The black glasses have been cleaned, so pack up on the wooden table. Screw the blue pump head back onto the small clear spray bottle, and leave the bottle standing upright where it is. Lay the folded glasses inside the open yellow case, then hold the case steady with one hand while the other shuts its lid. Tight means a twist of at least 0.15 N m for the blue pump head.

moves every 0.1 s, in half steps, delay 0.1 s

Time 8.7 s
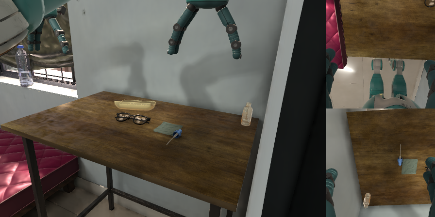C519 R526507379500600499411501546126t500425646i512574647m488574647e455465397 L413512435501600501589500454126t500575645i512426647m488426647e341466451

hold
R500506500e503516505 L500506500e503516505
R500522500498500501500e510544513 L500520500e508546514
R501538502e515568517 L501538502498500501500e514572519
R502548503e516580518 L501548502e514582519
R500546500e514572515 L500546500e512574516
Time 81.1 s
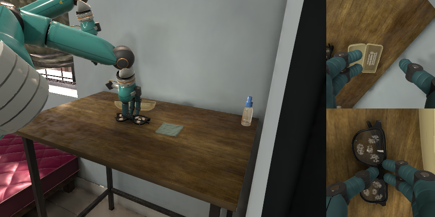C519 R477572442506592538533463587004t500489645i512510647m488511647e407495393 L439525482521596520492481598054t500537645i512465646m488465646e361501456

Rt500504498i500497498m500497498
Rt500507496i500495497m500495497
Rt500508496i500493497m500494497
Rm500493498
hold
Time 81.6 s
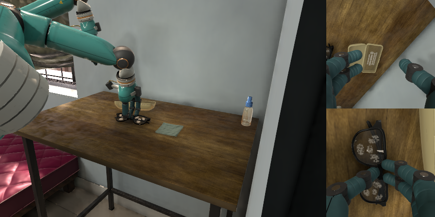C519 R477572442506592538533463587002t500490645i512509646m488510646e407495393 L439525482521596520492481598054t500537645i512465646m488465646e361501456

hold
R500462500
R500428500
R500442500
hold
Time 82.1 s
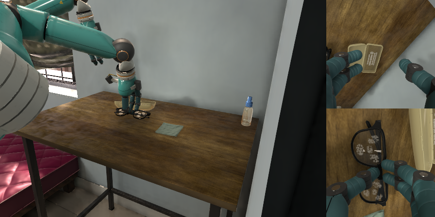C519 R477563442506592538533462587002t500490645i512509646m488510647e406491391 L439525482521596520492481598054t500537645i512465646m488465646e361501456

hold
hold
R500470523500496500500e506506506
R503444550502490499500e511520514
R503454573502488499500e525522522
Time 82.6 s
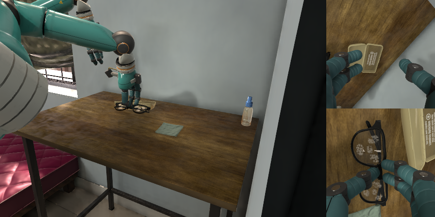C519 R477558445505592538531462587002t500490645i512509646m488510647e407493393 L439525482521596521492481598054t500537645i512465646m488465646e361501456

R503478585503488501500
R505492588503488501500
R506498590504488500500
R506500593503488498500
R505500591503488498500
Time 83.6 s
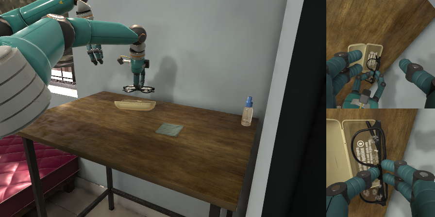C519 R480559487499591541513460591002t500490645i512509646m488510647e434503405 L440525482521596520492481598054t500537645i512465646m488465646e361501456

hold
hold
hold
R500518500502498499500
R498534501
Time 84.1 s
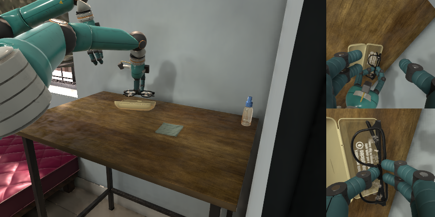C519 R480561488499591542513459590002t500490645i512509646m488510647e433504405 L440525482521596520492481598054t500537645i512465646m488465646e361501456

R498534501
R498526501
R500524500502500499500
R500522500
R500514500
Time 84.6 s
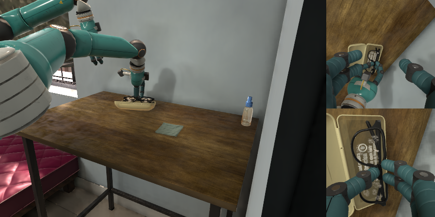C519 R479570488499590543512458590002t500490645i512509646m488510647e432508405 L439525482521596520492481598054t500537645i512465646m488465646e361501456

hold
hold
hold
Rt500503499i500497499m500497499
Rt500501500i500499500m500499500
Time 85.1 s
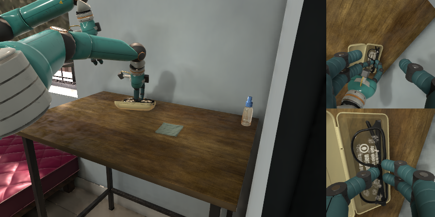C519 R479571488499590543512458590002t500490645i512509646m488510647e432508405 L440525482521596520492481598054t500537645i512465646m488465646e361501456

Rt500499500i500502500m500502500
Rt500497500i500503500m500503500
Rt500496500i500504500m500504500
Rt500494500i500506500m500506500
hold
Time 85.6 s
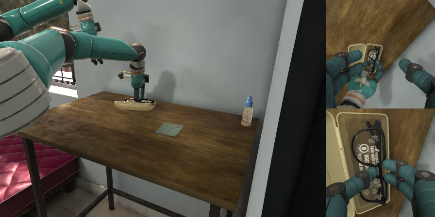C519 R479571488499590543512458590009t500486645i512512647m488513647e432508405 L439525482521596520492481598054t500537645i512465646m488465646e361501456

Rm500503500
hold
hold
R501498502
hold
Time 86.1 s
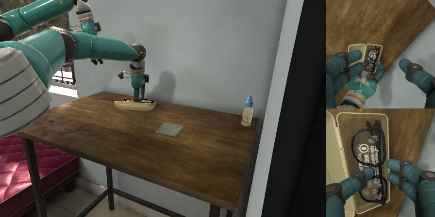C519 R479571488499590543512458590017t500482645i512517647m488517647e433508405 L439525482521596520492481598054t500537645i512465646m488465646e361501456

R501496502
R499496503
R500492500
R500488496
R500478496
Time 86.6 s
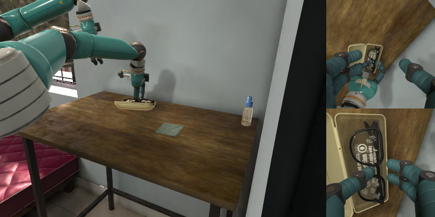C519 R479569488499590543512458590017t500482645i512517647m488517647e432507405 L440525482521596520492481598054t500537645i512465646m488465646e361501456

R500470496e501478497
R501460497
R501450502
R501458502
R500480500
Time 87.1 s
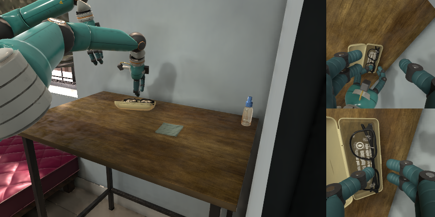C519 R479559488499590543512457590017t500482645i512517647m488517647e433502404 L439525482521596520492481598054t500537645i512465646m488465646e361501456

hold
hold
hold
R498504473502466492500t500505500i500495500m500494500e479504497 L516536507496518500500t500492500i500508500m500508500
R497504445505432481500e466500495 L531574512493536500500t500488500i500512500m500511500
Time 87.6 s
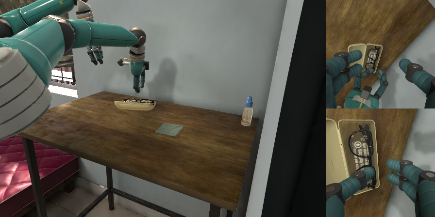C519 R479558487498590543509457590017t500482645i512517647m488517647e431502404 L440525482521596520494481598054t500536645i512465646m488465646e362502456

R495504435507418477500i500495500e465488489 L537590515491544496500t500488500m500512500
R494506433510418478500t500505500i500495500m500494500 L536588516491544494500t500488500i500512500m500511500
R495504435511418477500t500504500i500495500m500494500 L536582516493542493500t500489500i500511500m500511500
R496504437513418475500t500504500i500495500m500494500 L536584513495542491500t500496499i500502500m500502500
R498504436516420476500t500505500i500494499m500495499 L537586515495542491500t500486495i500510497m500510497
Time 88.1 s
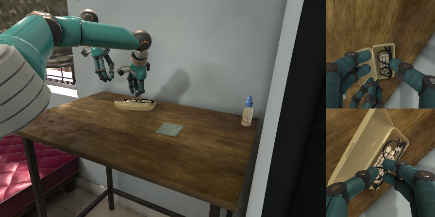C519 R478559469485588544438456565002t500490645i512509647m488508647e424499402 L450549486529596502533488594020t500519646i512482646m488481646e368516457

R497506434520420476500 L533580515496540490500t500497500i500503500m500504500
R495506435522420475500t500507497i500494497m500493497 L520548509497526492500t500490497i500509498m500508498
R495504439520426476500t500516491i500487494m500485493 L507516503t500503503i500499502m500499502
R497502462512454485500t500526483i500479489m500478488e502494499 Lt500496499i500504499m500503499
Rt500520488i500484492m500483491 L500500500t500505502i500498501m500499501
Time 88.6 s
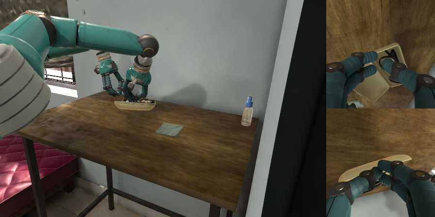C519 R476560452472585545405468501000t500496644i512502645m488502645e423499401 L456563488534594491553489584008t500512644i512487646m488487646e373522455

Rt500513493i500490496m500489495
Rt500505497i500496498m500495498
R498502501500500500500t500499500i500501500m500501500 L501500502m500499501
R487514501t500498501i500502501m500502501 L503512512
R473526502t500499500 L505526523
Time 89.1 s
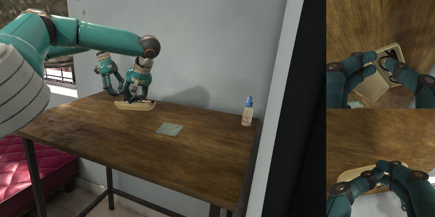C519 R476560452471585545405469497000t500495644i512502645m488502646e422499401 L456563489534594492553488584012t500515645i512487646m488486646e374522454

R470534505t500499500m500501500 L504530521
R474538504 L503526512
R485540502 L500522507
R494538501 L501520502
R498526501
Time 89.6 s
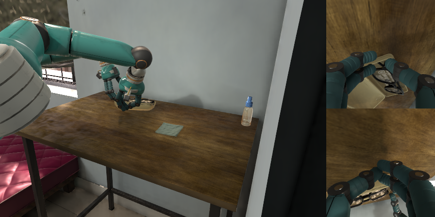C519 R470570453471585545405469497000t500494644i512503646m488503646e418505401 L456570493533594492553489584012t500515645i512487646m488486647e377524453

Rm500499500 L500508500
hold
Lt500501501
R501500502t500501500
R503500512
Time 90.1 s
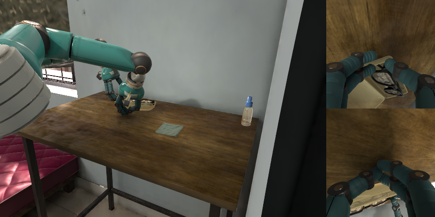C519 R469572453471585545405469497000t500494644i512503646m488503646e418505401 L457570493534594492553488584011t500514645i512487646m488486647e377524453

R503498524
R502490527i500499500 Lt500502502
R503482524
R505474523
R505470523 L499508498t500503501
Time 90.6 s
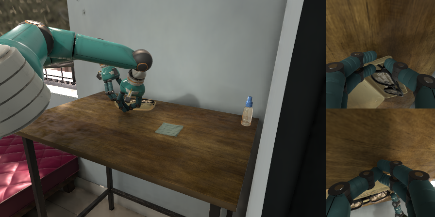C519 R470569458471585544405469497000t500494644i512503646m488503646e420504402 L457570493534594492553488584011t500514646i512487646m488486647e377524453

R504470526
R503472528 Lt500503501
R504474533
R505480535 Lt500503501
R506486536
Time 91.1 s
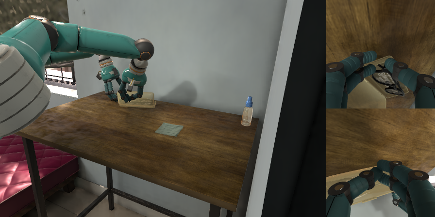C519 R471561466471585545405469497000t500494644i512503646m488503646e424502402 L457570493534594492553488584012t500515646i512487646m488486647e377524453

R504490537
R504496537
R505500535 Lt500503501
R504502521
hold
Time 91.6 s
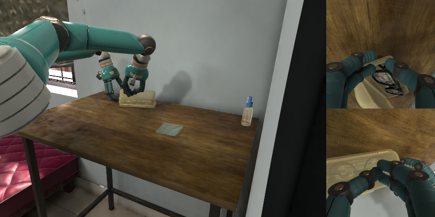C519 R472560476471585544405469497000t500494644i512503646m488503646e430503404 L457570493534594492553488584012t500515645i512487646m488486647e377524453

hold
hold
L500502500t500503501
L497496499
Rt500501500 L491496501
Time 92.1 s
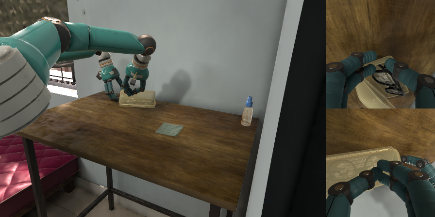C519 R472560476471585545405469497000t500494644i512503646m488503646e430503404 L456570493533594492553488584014t500517646i512487646m488486647e377524453

L487500501t500501500
L491506501t500498499
R499500503 L497508502
R501504516 L500506500
R505510530 L502502499
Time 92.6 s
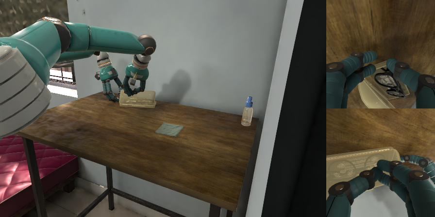C519 R472560477471585545405469497000t500495644i512503646m488503646e431503404 L455571493533594492553488584013t500516645i512487646m488486647e375525454

R506512536 L503502501
R506510536500500500500
R504506537 L502500499
R504502537
R504502533
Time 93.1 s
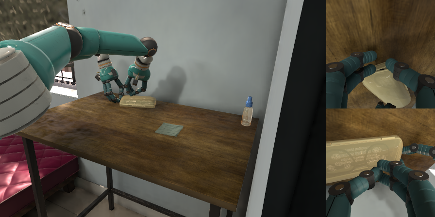C519 R474562487471585544405469497000t500495644i512503646m488503646e440507406 L455571493533594492553488584013t500516645i512487646m488486647e375525454

R503502528
R503506517
R501510506 L502500499
R498508501
R498504501
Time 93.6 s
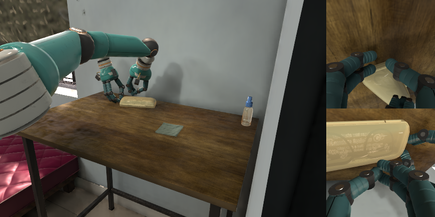C519 R474564491471585544405469497000t500495644i512503646m488503646e445509407 L455571493533594492553488584013t500516645i512487646m488486647e375525454

R500502500 L501500502
hold
hold
hold
R500480500t500499500i500501500m500501500 L493480500t500510500i500491500m500491500
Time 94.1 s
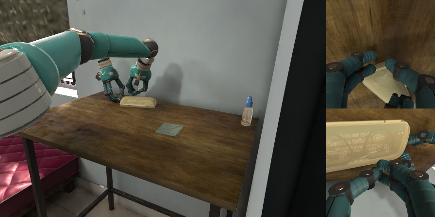C519 R474564491471585545405469497000t500495644i512503646m488503646e445509407 L455571493533594492553488584012t500515645i512487646m488486647e376525453

R501456497t500492501i500509501m500509501 L487458501t500511500
R502440492t500484501i500517501m500517501 L481444500t500508500
R506438482t500483501i500519501m500519501 L476444496t500502500
R513436468m500514500e490454492 L469438491m500499500
R518434456i500507500 L461432486
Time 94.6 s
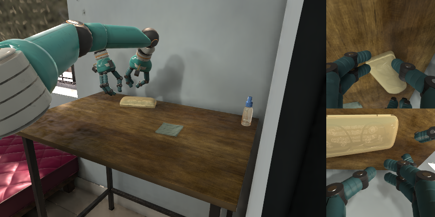C519 R475551488471585545405469497021t500480646i512518647m488518647e443500405 L451559492534594492553488584030t500525645i512478646m488477647e369519456

R518432449 L456428485
R517438452 L457434484
R510462470 L475460490
R504488491 L493488497
hold
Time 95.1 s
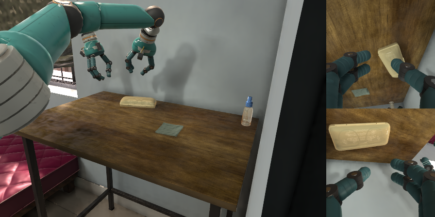C519 R479537478471585545405469497029t500476646i512523647m488523647e440492402 L441544489534594492553488584030t500524645i512478646m488477647e360514458

hold
hold
L500500500
hold
hold
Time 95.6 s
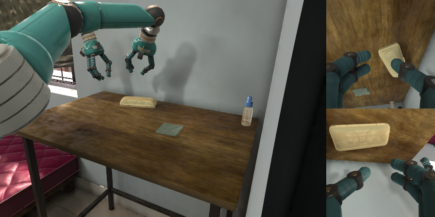C519 R479537478471585544405469497029t500476646i512523647m488523647e440492402 L442544489534594492553488584030t500524645i512478646m488477647e361514458

hold
hold
hold
hold
hold
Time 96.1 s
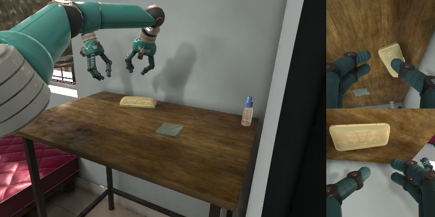C519 R479537478471585544405469497029t500476646i512523647m488523647e440492402 L442544489534594492553488584030t500524645i512478646m488477647e361514458

hold
hold
hold
hold
hold
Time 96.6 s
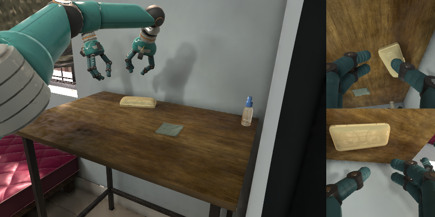C519 R479537478471585544405469497029t500476646i512523647m488523647e440492402 L442544489534594492553488584030t500524645i512478646m488477647e361514458

done
